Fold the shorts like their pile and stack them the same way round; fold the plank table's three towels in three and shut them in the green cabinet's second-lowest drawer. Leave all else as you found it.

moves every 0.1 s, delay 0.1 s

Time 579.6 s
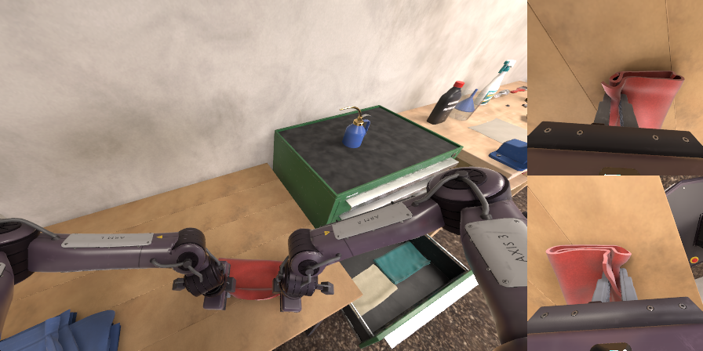C543 R514673301492598515498515401014e582565303 L472673302511598516502484599013e395577285 E500543

R501498498499500500493 L499498496498501501494
R502492498499500499494 L499493497498501501494
R502484499 L500486500499500500494
R502478501 L500479502500500500495
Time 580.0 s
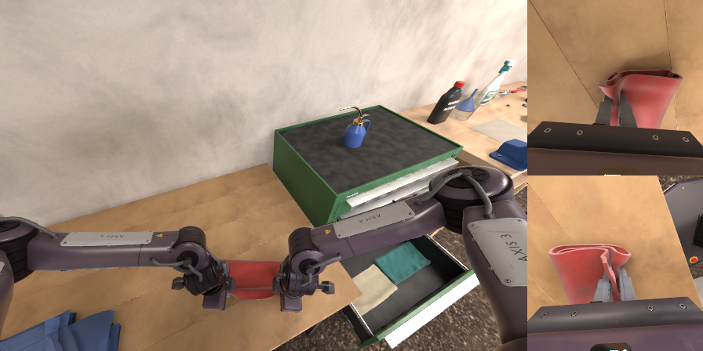C543 R514671301492599515498515401012e583564303 L471671302510598514503486599010e395576285 E500543

R502473504 L500474503
R501471506 L500472506
R501470510501500499500e502479500 L500471509
R501471513502500499500e501480499 L501471512501500501500
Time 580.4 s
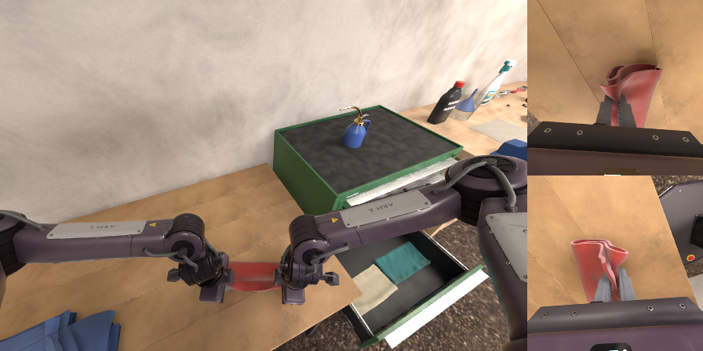C543 R515660303492599514498514401011e586558302 L471661304511598514503485599009e394572286 E500543

R501473515e504482498 L501473515e503488507
R501474517501500500500e505484497 L501475516501500500500e503481507
R502475519 L502476518502500500500e505473508
R503480518501499500500 L502479517e506474508
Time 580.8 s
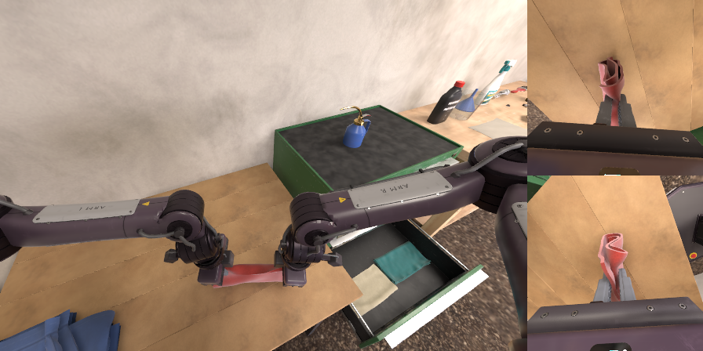C543 R515648310493598517498516401011e587549301 L472648310510598516502484599009e394564288 E500543

R504481520502499500500 L503480518501499500500e507477508
R506482522502498500500e505491496 L505482520501498500500
R508482523e505489496 L507482521501498501500
R509483524501499500500 L509483523502498501500e514485510
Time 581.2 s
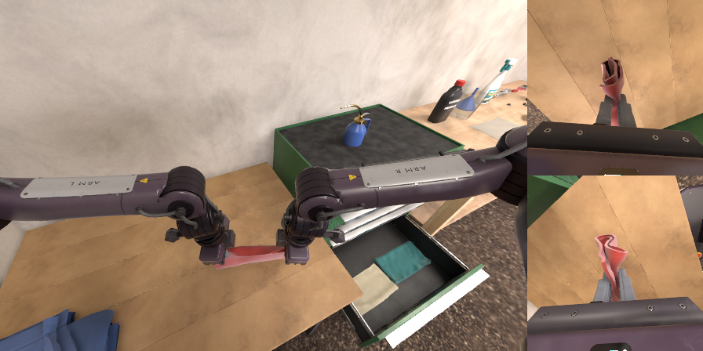C543 R517638319492598518500518402011e590543299 L473639319510598517501482598009e397553291 E500543

R510486526502498500500 L510485524502498500500e514486509
R511486527 L511485525e515490509
R511489525501499500500 L511488523501499500500e516494509
R510491523501498500500 L510490521501498500500
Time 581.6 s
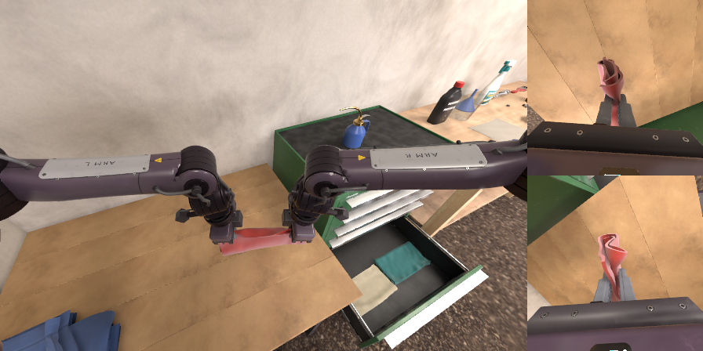C543 R520633331492598520502520402011e593541297 L477633330509598519498481598009e403549295 E500543

R508494518 L508493517
R506495513 L506495512501499500500
R503497507501500500500 L503497506
L500499501501500500500
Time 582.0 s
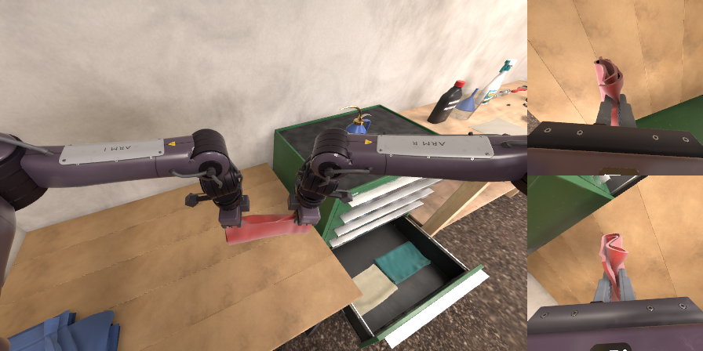C543 R524630339491598520504520402011e594539295 L481630338509598520497480598009e408546297 E500543

hold
hold
hold
L500499499
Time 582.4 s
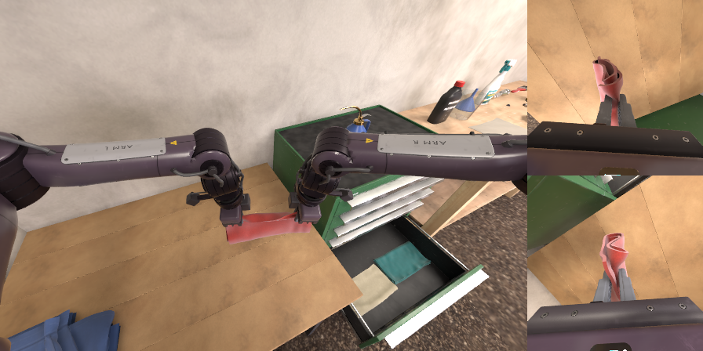C543 R524629340491597521504521402011e594539296 L481630338509597521497479598009e408547298 E500543

B498498502
B493493506
B486485513
B478477520
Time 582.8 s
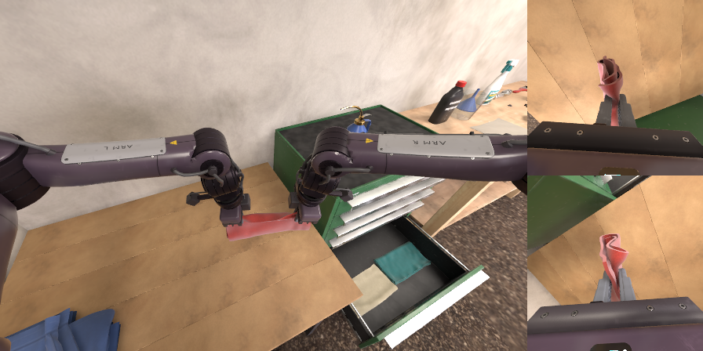C543 R525630340491598520504521402011e595539295 L482630338509597521497480598009e409546297 E500543

B472470526
B466464531
B462459536
B459455539
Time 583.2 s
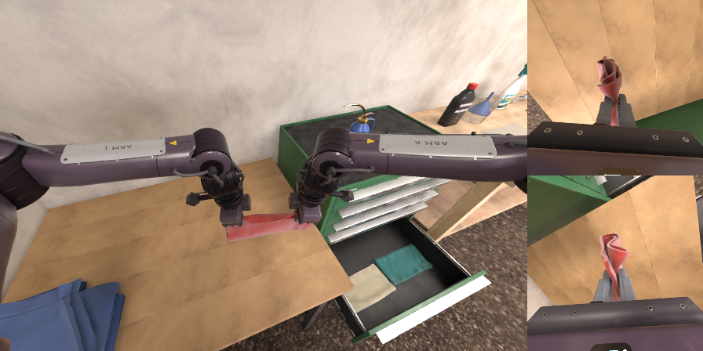C543 R525629340491597521503521402011e595539295 L482630338509597521497479598009e409546297 E500543

B457453541
B456452541
B457452541
B459454539
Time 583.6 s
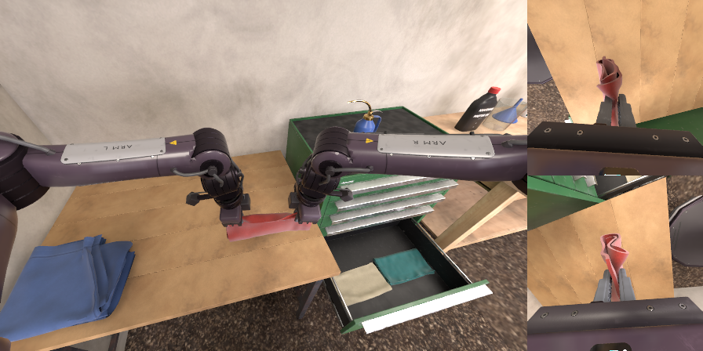C543 R524629340491597521504521402011e594539296 L481630338509597521497479598009e408546298 E500543

B462458537
B465462533
B470468528
B477475522
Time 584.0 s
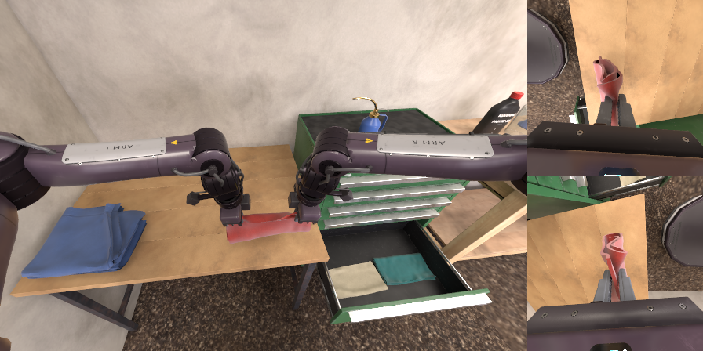C543 R524630341491597521503521402011e593540296 L481630339509597521497479598009e408547298 E500543

B483482516
B490490509
B497496503
B500496500
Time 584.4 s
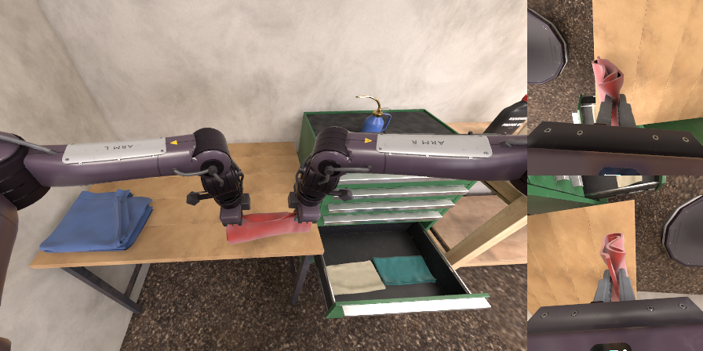C543 R524630341491597521503521402011e593540297 L481630339509597521497479598009e407547299 E500543

B501491500
B501485500
B501479499
B501473499
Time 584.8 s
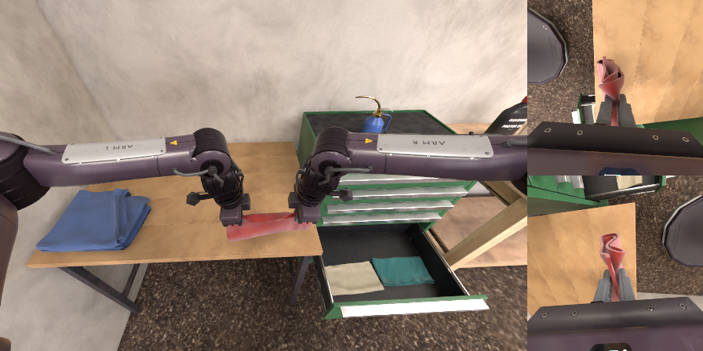C543 R525630340492598521504521402011e595539295 L482630338509597521497479598009e410546297 E500543

B501468500
B501464500
B502459500
B502455499
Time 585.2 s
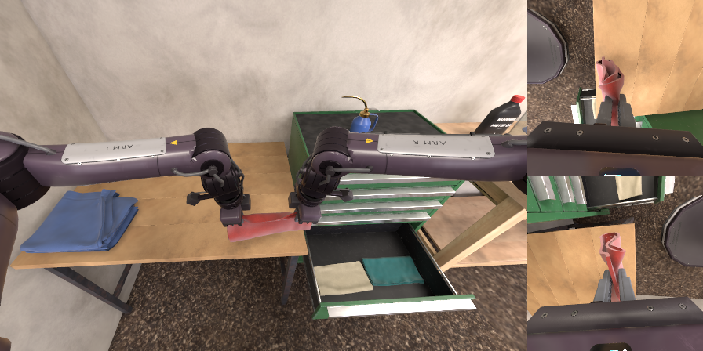C543 R524630340491597521503521402011e594539296 L481630338509597521497479598009e409546298 E500543

B502451499
B502447499
B503444500
B503441500
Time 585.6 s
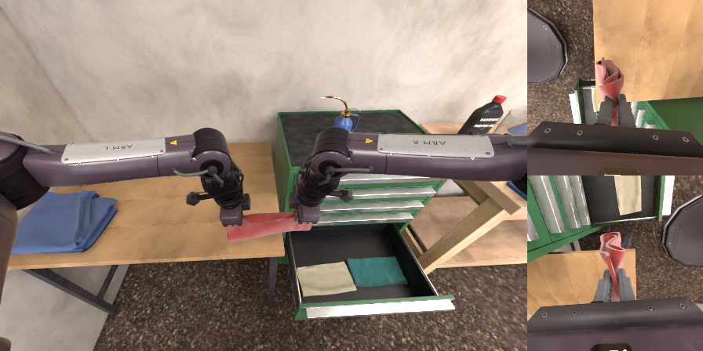C543 R524630340491597521503521402011e595539296 L481630338509597521497479598009e409546298 E500543

B503439499
B502437499
B502435499
B503434499
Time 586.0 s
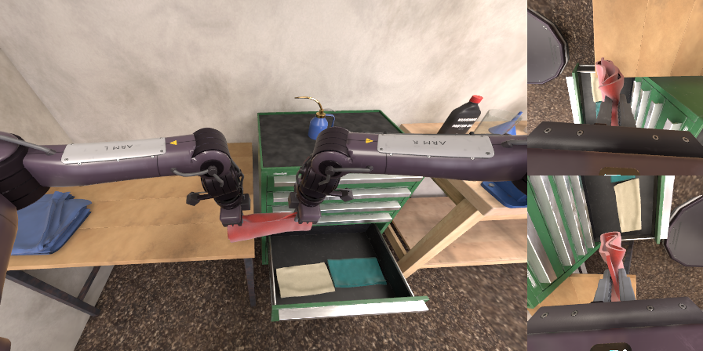C543 R524630340491597521503521402011e594539295 L481630338509597521497479598009e408546297 E500543

B503434499
B503434499
B503434500
B503435500
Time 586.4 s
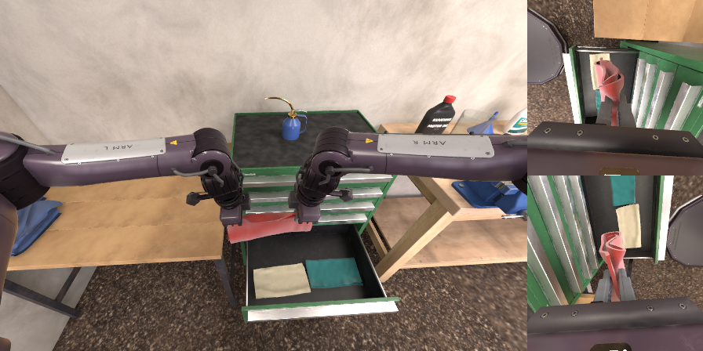C543 R524630340491597521503521402011e594539296 L481630338509597521497479598009e408546298 E500543

B503436499
B503438499
B503440499
B502443499
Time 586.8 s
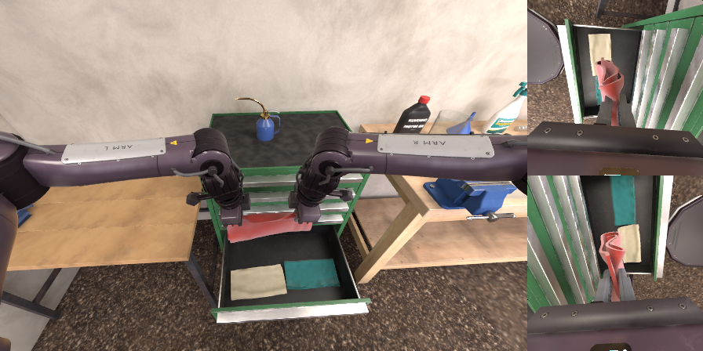C543 R524630340491597521503521402011e594539296 L481630338509597521497479598009e408546298 E500543

B502446500
B502450500
B502454499
B502458499
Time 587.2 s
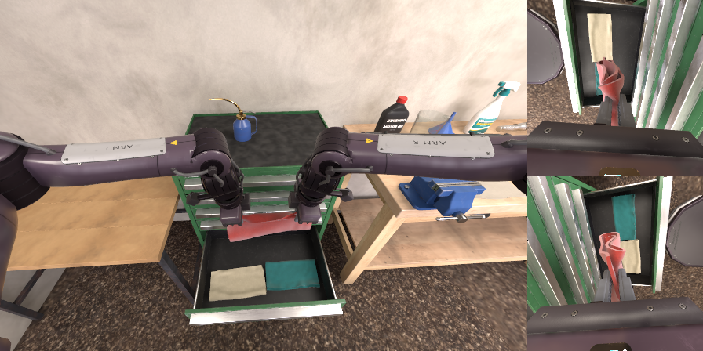C543 R524630340491597521503521402011e594539296 L481630338509597521497479598009e408546298 E500543

B502462500
B501467500
B501472500
B501477500
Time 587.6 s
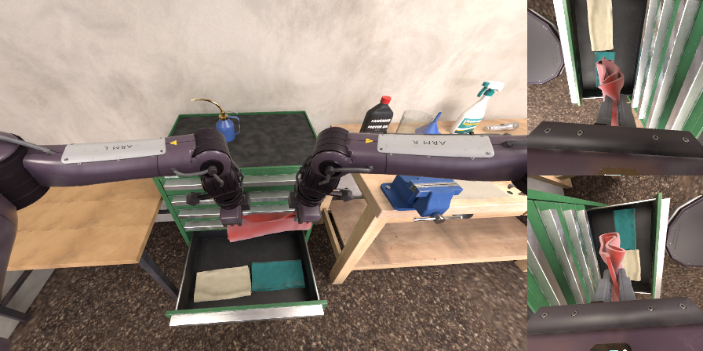C543 R524630340491597521503521402011e593539295 L481630338509597521497479598009e407546297 E500543

B501483500
B501489500
B500494500
hold
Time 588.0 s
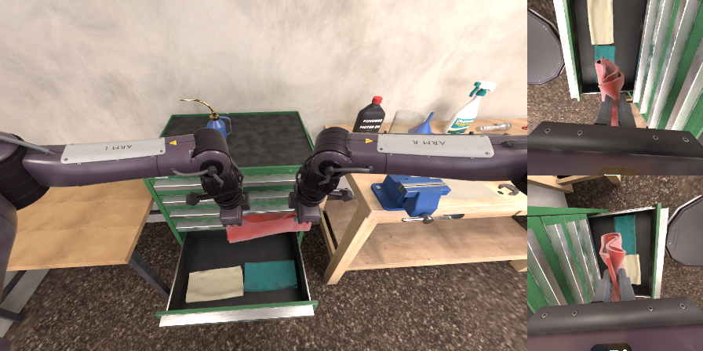C543 R524630340491597521503521402011e593539296 L481630338509597521497479598009e407546298 E500543

R499499498
hold
hold
hold
